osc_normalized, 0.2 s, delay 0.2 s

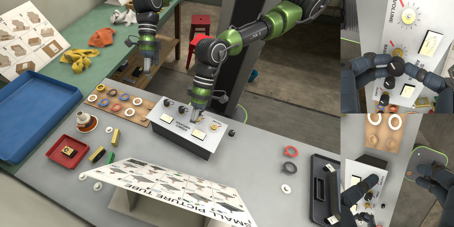R 432 -190 227, 0 0 -100, -91 -43 0, 60, tips 0 -39 138, 12 38 139, -12 37 139. L 483 47 160, -5 -1 -100, 98 17 -5, 16, tips 0 17 128, 12 -16 131, -12 -16 131. Base. Camera 853 185 703, -48 -34 -81, -54 84 -4

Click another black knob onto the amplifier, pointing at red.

[0.000, 0.000, 0.000, 0.000, 0.000, 0.000, 0.05, 0.000, 0.000, 0.000, 0.000, 0.000, 0.000, 0.000, 0.000, 0.000, -0.002, -0.001, -0.064, -0.015, 0.071, 0.029, 0.98, 0.000, 0.000, 0.000, 0.000, 0.000, 0.000, 0.000, 0.000, 0.000, 0.000, 0.000, 0.000]
